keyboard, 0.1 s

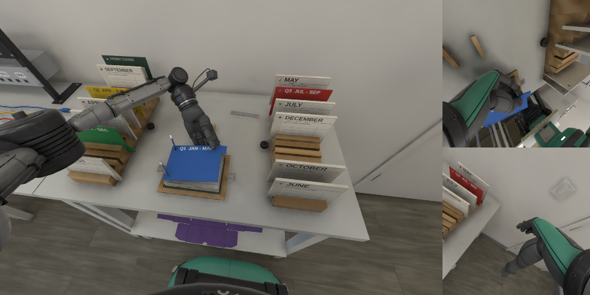R 447 206 202, -1 100 1, 13 -1 99, 96, tips 15 -12 123, 21 106 124, 4 106 125, -13 107 122, -28 104 102. L -29 394 294, 34 -2 -94, -27 -96 -8, 2, tips 15 -38 124, 24 -56 125, 6 -54 125, -10 -43 56, -22 -42 51. Base. Head 8 45. Camera 464, -2 80 60, 100 2 0

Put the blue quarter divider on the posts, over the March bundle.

L> d1 r3 w7 i4 z6 thumb 0 2 0 index 0 -2 0 middle 0 -3 0
